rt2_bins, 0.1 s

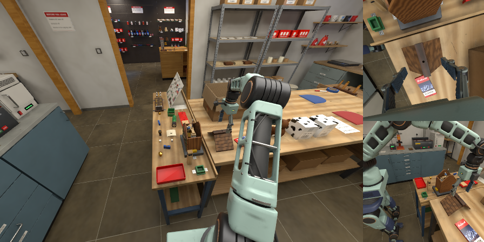R 615 -218 194, 0 0 -100, 100 8 0, 106. Base. Camera 6 127 739, 78 -8 -62, -10 -100 0

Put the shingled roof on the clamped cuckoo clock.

0 128 128 122 128 128 128 133 128 128 128
